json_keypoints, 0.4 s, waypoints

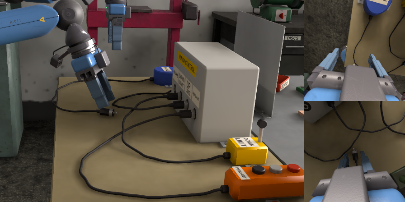R 521 -225 902, 39 -16 -91, -39 -92 0, 38. L 581 92 981, 0 0 -100, 0 -100 0, 94. Base. Camera 414 -1226 1250, 21 92 -33, 98 -20 5
{"right": {"points": [473.6, -205.5, 1011.0, 531.8, -198.0, 902.4, 509.3, -251.7, 902.2]}, "left": {"points": [581.3, 92.3, 1101.5, 581.3, 35.3, 981.5, 581.2, 149.3, 981.5]}, "base": [0.0, 0.0, 0.000]}

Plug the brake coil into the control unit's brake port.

{"right": {"points": [473.6, -206.4, 986.1, 531.8, -198.8, 877.5, 509.4, -252.6, 877.3]}, "left": {"points": [581.6, 92.2, 1101.3, 581.6, 35.2, 981.3, 581.5, 149.2, 981.3]}, "base": [0.0, 0.1, 0.000]}
